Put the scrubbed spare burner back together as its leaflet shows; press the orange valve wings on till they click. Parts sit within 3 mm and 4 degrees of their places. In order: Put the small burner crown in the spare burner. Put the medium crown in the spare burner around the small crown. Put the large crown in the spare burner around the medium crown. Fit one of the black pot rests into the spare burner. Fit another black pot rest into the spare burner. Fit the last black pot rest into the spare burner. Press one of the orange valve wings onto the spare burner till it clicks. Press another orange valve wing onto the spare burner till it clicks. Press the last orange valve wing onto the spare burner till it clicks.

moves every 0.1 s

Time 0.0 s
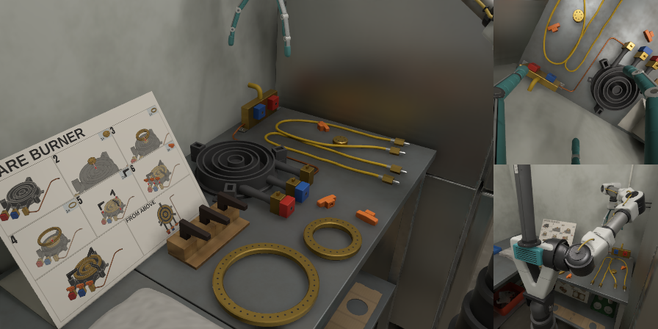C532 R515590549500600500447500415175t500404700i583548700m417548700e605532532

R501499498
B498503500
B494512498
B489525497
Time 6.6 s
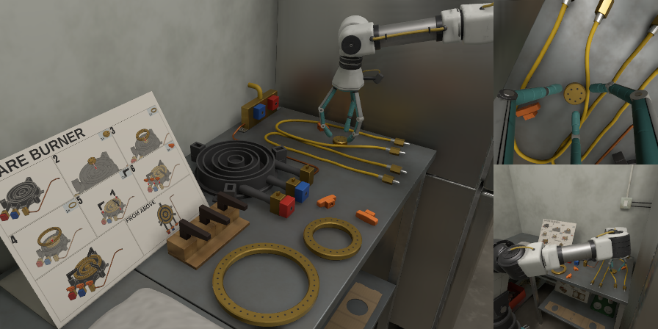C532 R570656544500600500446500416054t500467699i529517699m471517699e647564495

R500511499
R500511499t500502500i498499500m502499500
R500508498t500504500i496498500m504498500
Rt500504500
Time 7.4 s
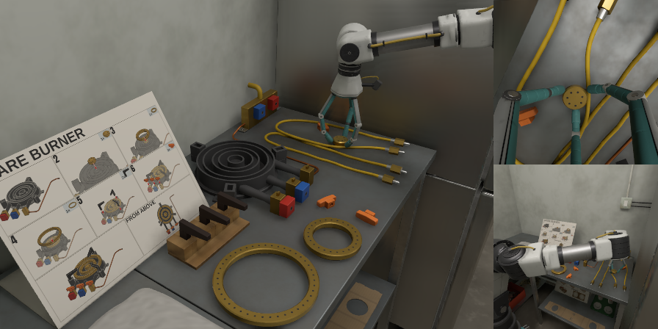C532 R570661544500600500446500416043t500472700i524514700m476514700e646565495

Ri495497500m499500500
Ri495497500
Rt500506499i494497498m507496498
Rt500514496i484491494m517490495
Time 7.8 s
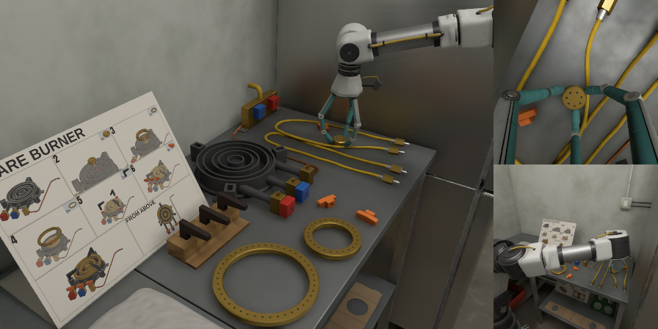C532 R570661544500600500446500416040t500472699i521512700m476514699e646565495

Rt500522494i476486490m526485491
Rt500522494i475485490m527484490
R498493497t500521494
R494483494i475485490
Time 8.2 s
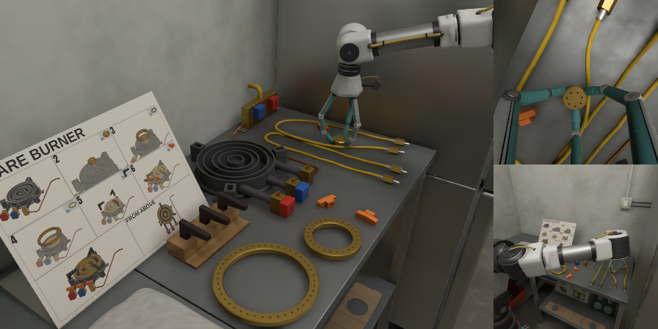C532 R570661544500600500446500416038t500474699i520512699m478514699e646565495

R482473488500502500500
R466468480500505500500
R451468472500507500500e463483496
R442471467500509500500e452483493
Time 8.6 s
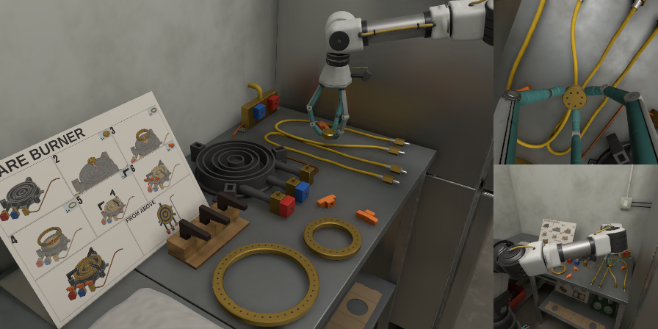C532 R558651538500600500442500419038t500474699i520512699m478514699e641562495

R439474464501510499500e449484492
R437476463501510500500e446487490
R436478463500510500500e445491487
R436479463500510500500e444493484
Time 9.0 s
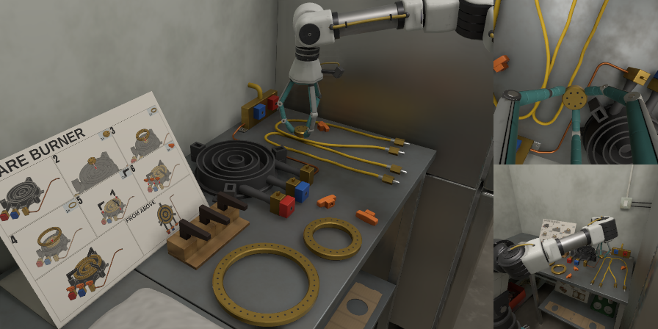C532 R537643526501600500432501426038t500474699i520512699m478514699e623556491

R436481463500510500500e442495480
R435483463500510501500e440498476
R435487463500510501500e438502472
R435490462500510501500e435506467
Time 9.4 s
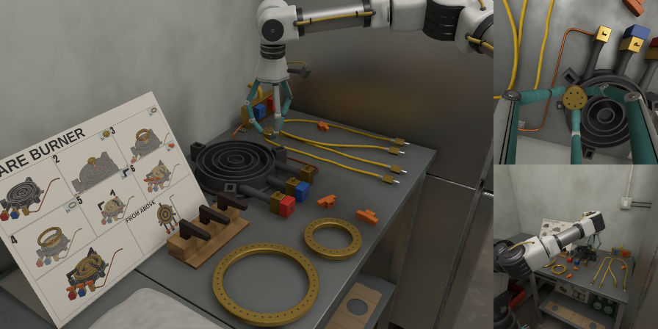C532 R514639515500600500424500435038t500474699i520512699m478514699e603554484

R438497464500509500500
R445504467501508500500
R458515474501506500500
R473523483501504501500
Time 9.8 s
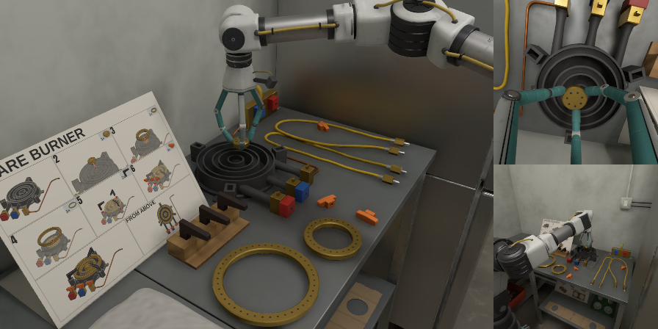C532 R496641505501600500419501442038t500474699i520512699m478514699e584559472

R487522491
R496514496
hold
hold
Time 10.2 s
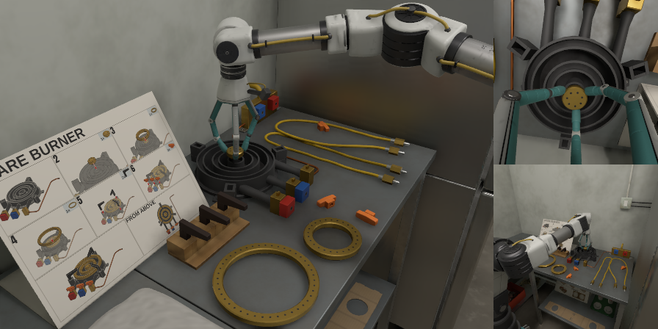C532 R494646504500600500418500443038t500474699i520512699m478514699e580563470

hold
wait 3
R502498498
hold
hold
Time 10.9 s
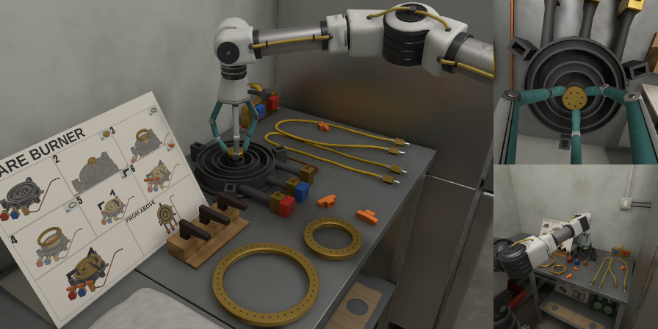C532 R494647504500600500418500443038t500474699i520512699m478514699e581563471

hold
R502499498
R502501498
R502502498
R501503498
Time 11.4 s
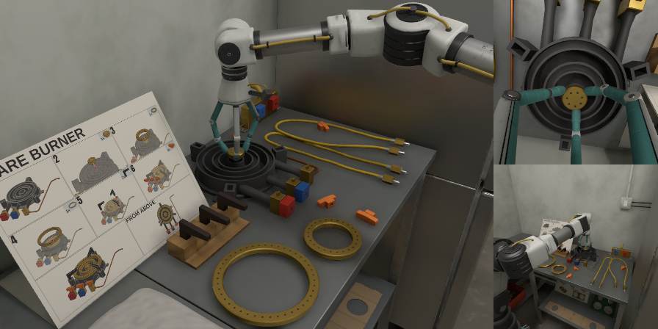C532 R494647504500600500418500443038t500474699i520512699m478514699e581563471

R501504498
R501505498t500516496i481489493m520488493
R501505498t500505499i493496498m507496498
R501504498t500499500i501500500m499500500
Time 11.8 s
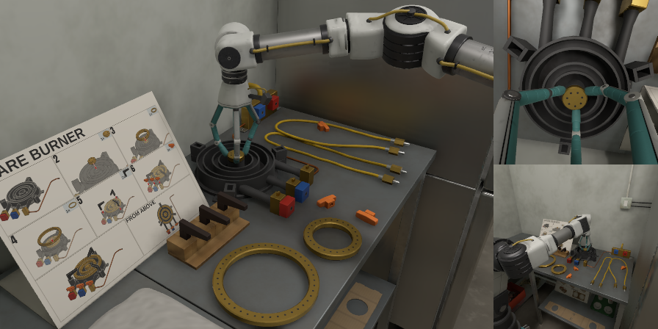C532 R494650504500600500418500443038t500473699i520512699m477514699e581564471

Rt500499500i501500500m499501500
Rt500498500i501501500m499501500
Rt500498500i502501500m498501500
Rt500495500i506503500m496502500
